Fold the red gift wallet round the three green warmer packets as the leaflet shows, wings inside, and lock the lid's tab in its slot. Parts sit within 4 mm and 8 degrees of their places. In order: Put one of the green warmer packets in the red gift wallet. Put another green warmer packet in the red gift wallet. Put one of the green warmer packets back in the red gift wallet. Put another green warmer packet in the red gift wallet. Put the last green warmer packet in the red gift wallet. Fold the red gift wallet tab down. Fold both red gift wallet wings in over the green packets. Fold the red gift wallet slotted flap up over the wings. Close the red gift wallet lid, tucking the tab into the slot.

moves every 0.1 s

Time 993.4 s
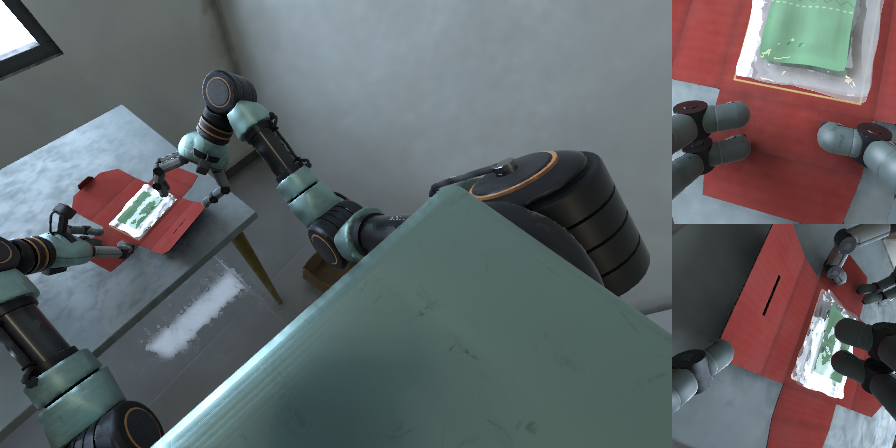C560 R419625337445571456422437495063t500459639i512539640m488539640e501615310 L378641318503582557596513476039t500529629i512472631m488472631e426621230

R488490503497500494500t500506499
R486491503496500493500
R486492504496500493500t500507499
R489495502
hold
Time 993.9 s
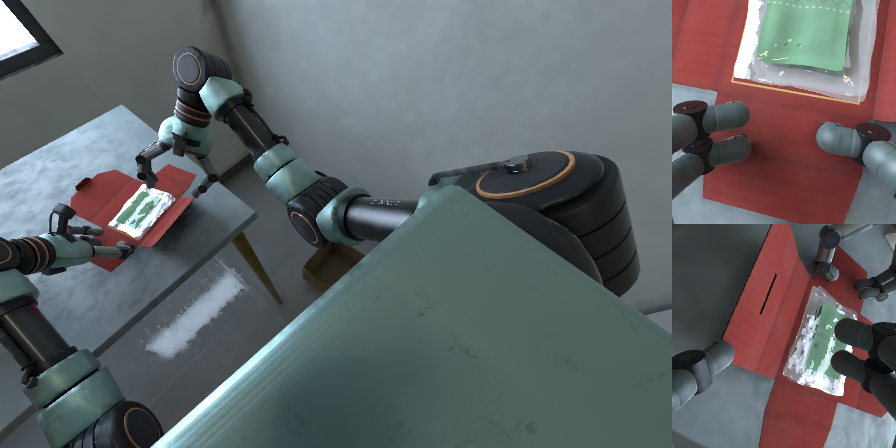C560 R415621339455575452415447497063t500459639i512539640m488539640e493606315 L378641318503582557596513476039t500528629i512472631m488473630e426621230

R496500498500501501500 Lt500505504m500500501
hold
Lt500506504
R498501497t500507500
R505503498503498502500
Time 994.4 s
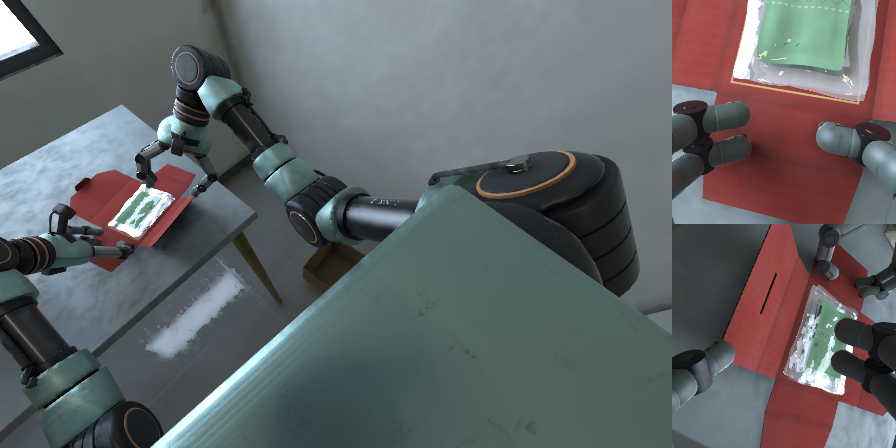C560 R415621339455576452415448498062t500460639i512539640m488539640e493606315 L378641318503582557596513476038t500528629i512472631m488473631e426621230

R513505498505498502500t500507500 Lm500499501
R514505501504502501500
R511504505502507499500t500499500 L501506499t500506504
R503502508499512497500t500495500 L501498499
R496501509496516496500t500496498i500495495m500496495 L501489499500499500500t500506503
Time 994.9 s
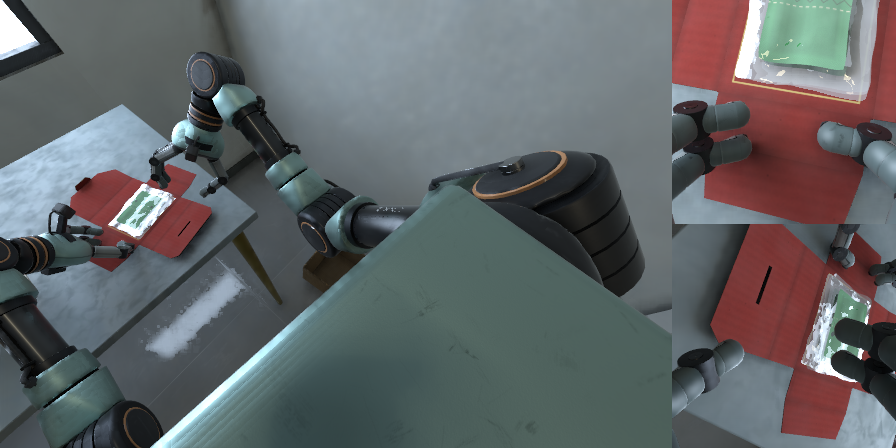C561 R420623341452578459414448502057t500464639i512539640m488539640e498611313 L378641318504582557596513476040t500530631i512472631m488472631e426621230

R493501508495518495500t500505492i500489491m500489491 L501480499500497499500t500505502m500499500
R494500508495518495500t500508496i500496500m500497500 L500475498499494499500t500499498m500500499
R494500508495518496500t500499499i500499497m500500497 L500482497498489497500t500496497
R494500508495518496500t500503496i500498497m500499496 L499493497497484496500t500495497
R494501508495518495500t500499496i500498494m500498494 L498498497496482495500
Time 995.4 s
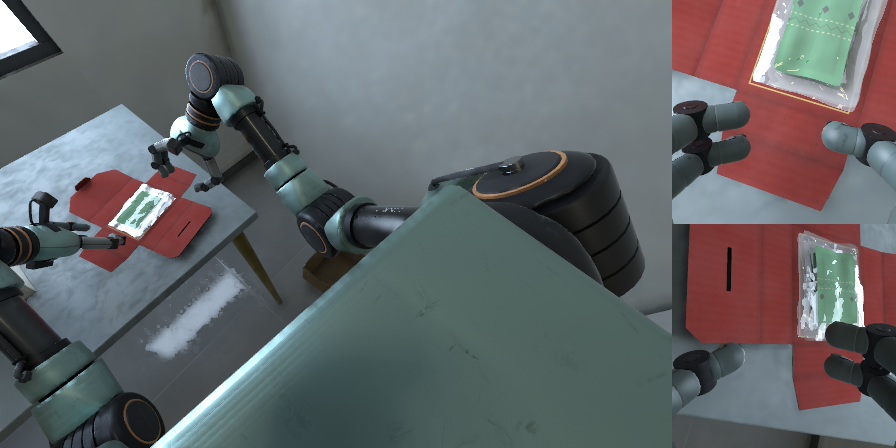C561 R417624345447579468416458534049t500466634i512532634m488533634e498611312 L378633317499584555599508490041t500531630i512472631m488472631e427619232

R493501508495518495500i500498497m500497497 L498499496496482495500
R493501508495518495500t500500499i500498499m500497499 L498498496496482495500
R493500507495518495500t500501500 L498499496496482495500
R493500508496518496500t500503500 L498499496496482495500
R493500508496518496500t500500501i500498499m500498499 L498499496496482495500
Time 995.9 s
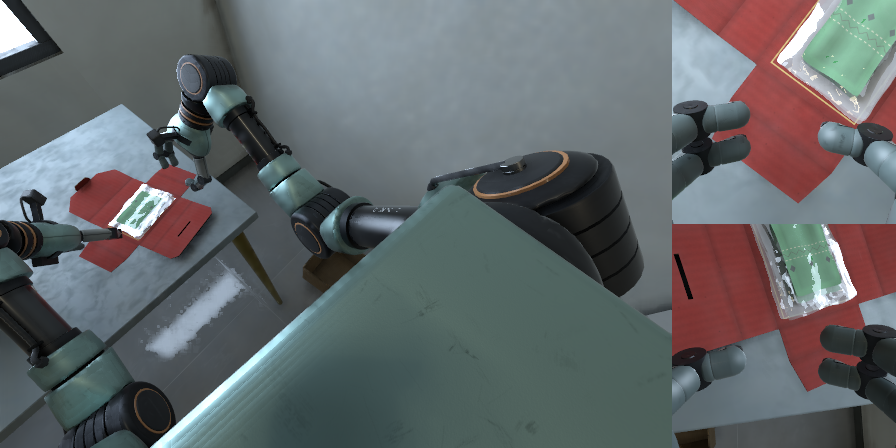C561 R413624350446581478429469563043t500469630i512529631m488528631e495610311 L376633315490588547597499522040t500529630i512472631m488472630e430618236

R494500508495517495500t500502500i500499500m500499500 L498499496496482495500
R493500508495517495500 L498499496496482495500
R493501508495518496500t500502499 L498499496496482494500
R493500508495518496500 L498498497496483494500
R493500508495518495500 L498498497495482495500
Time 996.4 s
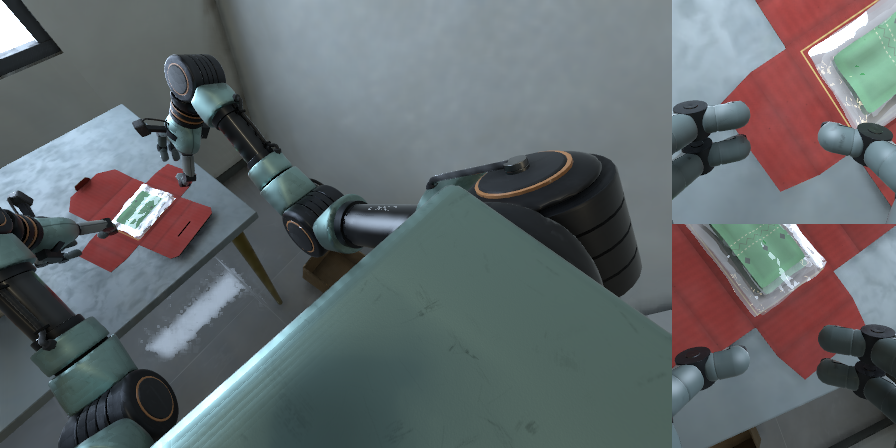C561 R409625355447584487450482585040t500471630i512528631m488527631e492607311 L375633313486592537585492552040t500529630i512472631m488472630e431616240

R493500508496518495500 L498499496495482495500
R493501508496518495500 L498499496496482495500
R493500508495517495500 L498499496496482495500
R493500508495517496500 L498499496496483495500
R493499509495518496500 L498498496496483495500
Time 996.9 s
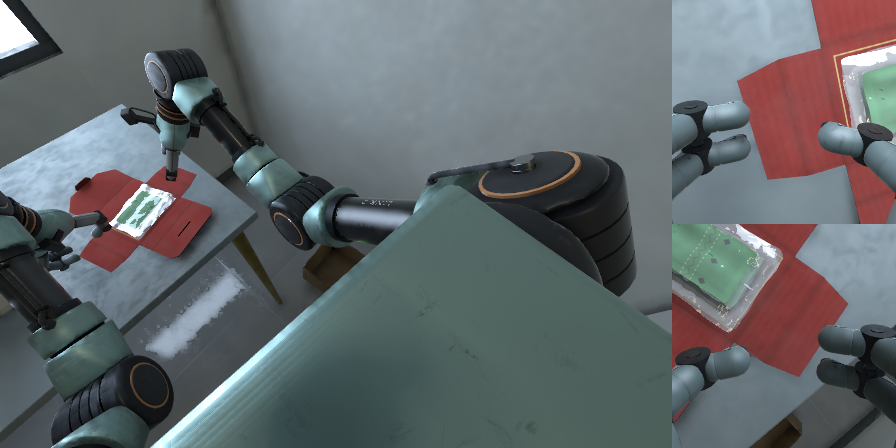C561 R405626360453588496479493597040t500471629i512528631m488527631e488602312 L374633311485596524562490577040t500529630i512472631m488472630e429613244

R493500508495518495500 L497499496496483495500
R493500508496518495500m500501500 L497498497496484496500
R493500508496517495500 L498499497497487496500
R493500508495517496500 L500499498498491497500
R493499508495518496500
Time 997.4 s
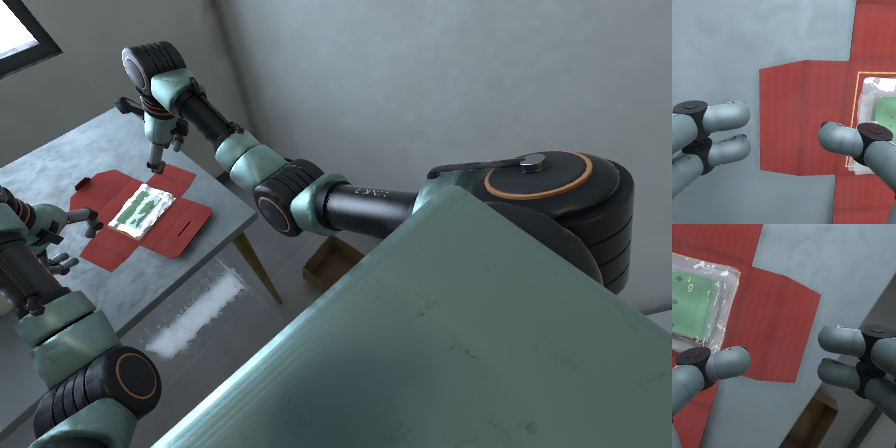C561 R401627365460592502510503599040t500471629i512528631m488528631e483594314 L372633310487598515540491591040t500529630i512472631m488472630e426609246

R493500508495518495500 L501499499500499500500
R493501508496517495500
R494504506496515496500
R495510501497511498500
R497514497499505499500
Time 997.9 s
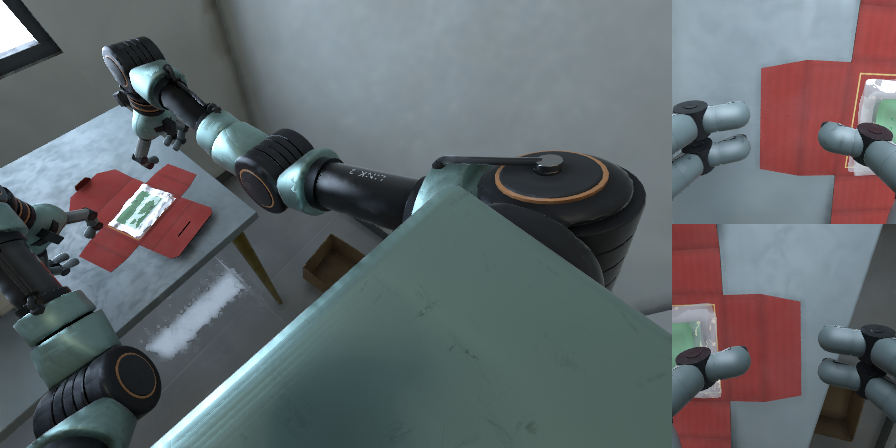C561 R397629368468595504538509592040t500471629i512528631m488528631e479584318 L372633309487598515539491592040t500529630i512472631m488472630e427609246

R499511496
R501503497
hold
hold
hold
hold
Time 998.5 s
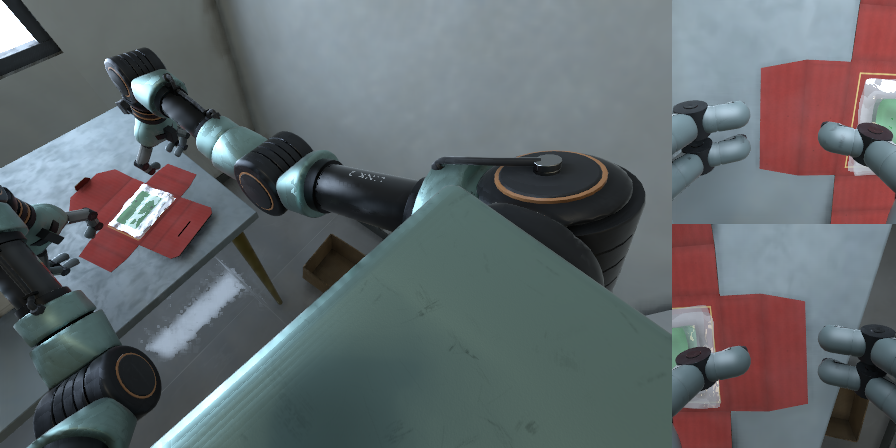C561 R397632367469595504539508592040t500471629i512528631m488528631e479584317 L372633309487598515539491592040t500529630i512472631m488472630e427609246

R499499496501497502500
R497499493502494503500
R495499489503489505500
R493498487504486506500
R492499486504484506500
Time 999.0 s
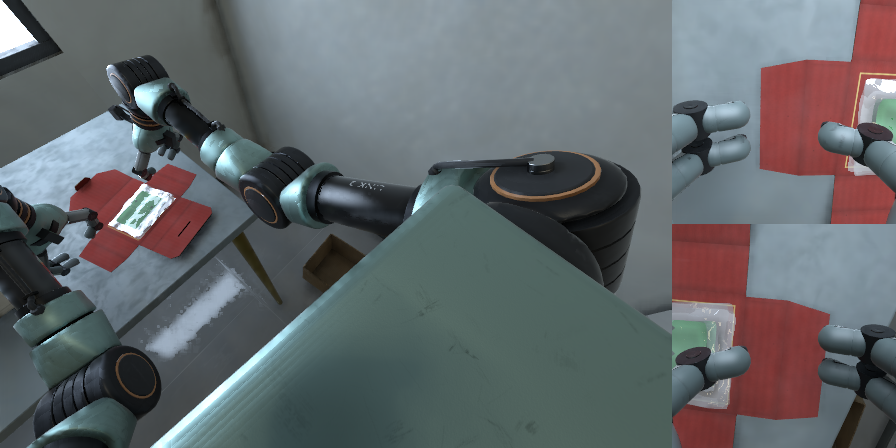C561 R393632363461592503522506597040t500471629i512528631m488528631e479589314 L372633309487598515539491592040t500529630i512472631m488472630e427609246

R492499486504484507500
R492499486504484507500
R492499485505483507500
R492499485505484507500
R492499485504484507500
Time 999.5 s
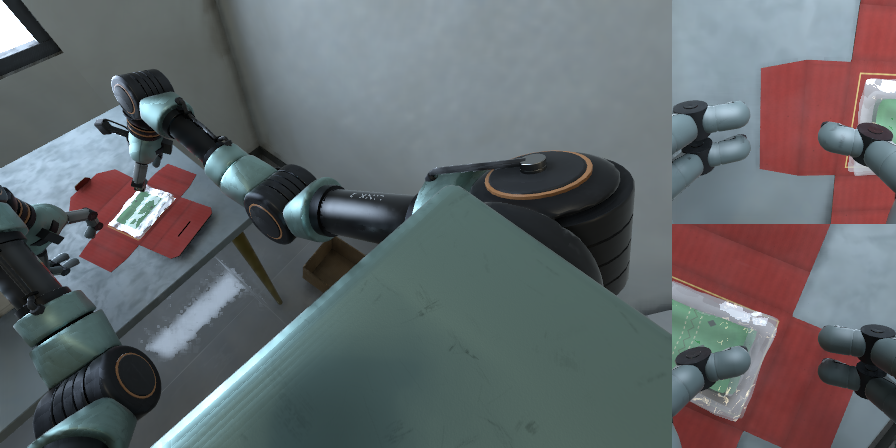C561 R389632356450587497493499600040t500471629i512528631m488528631e481594310 L372633309487598515539491592040t500529630i512472631m488472630e427609246

R491499485504484507500
R491499486505484507500
R492500486505484507500
R492499485504483507500
R492499486504484506500
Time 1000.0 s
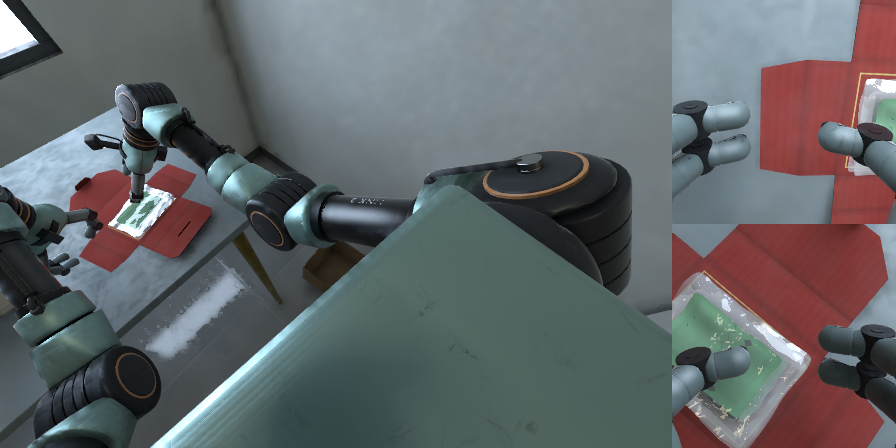C561 R383632348442581488464489593040t500471629i512528631m488528631e481596308 L372633309487598515539491592040t500529630i512472631m488472630e427609246

R493499488504486506500
R495499490503489505500
R497499493502492503500
R498498496
R500498498500499501500
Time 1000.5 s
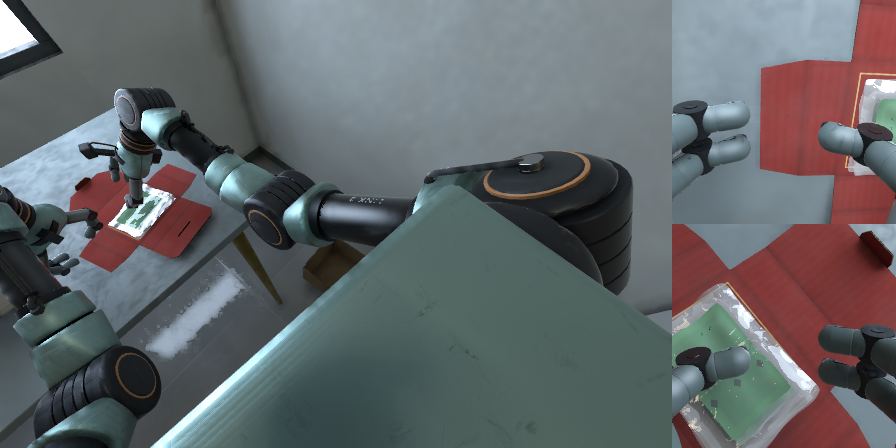C561 R381632345440578482452483586040t500471629i512528631m488528631e480595309 L372633309487598515539491592040t500529630i512472631m488472630e427609246

hold
hold
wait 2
R502499500
hold
hold
